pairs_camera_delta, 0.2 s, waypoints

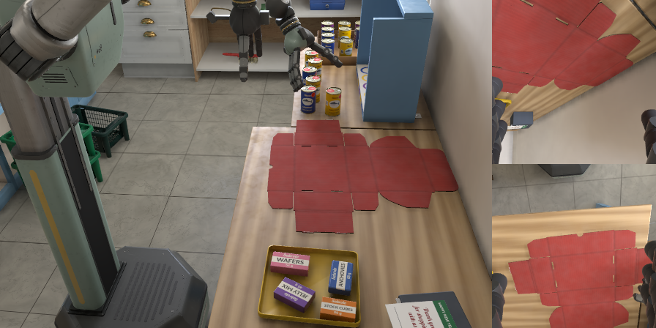R 4 -259 1218, 5 81 58, 12 -58 80, 126, tips 0 -75 145, 23 74 147, 0 74 147, -23 74 147. L 211 -267 1411, 50 87 0, 84 -48 25, 126, tips 0 76 145, 23 -74 147, 0 -74 147, -23 -74 147. Base. Camera 1642, -5 -81 -58

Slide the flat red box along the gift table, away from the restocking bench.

R: position x=+0 y=+0 z=+0 rotation rx=+0.1 ry=+0.0 rz=+0.0 | L: position x=+12 y=+4 z=-7 rotation rx=+0.3 ry=-2.6 rz=-1.6 | base forward=+0 left=+0 turn_left=+0.0
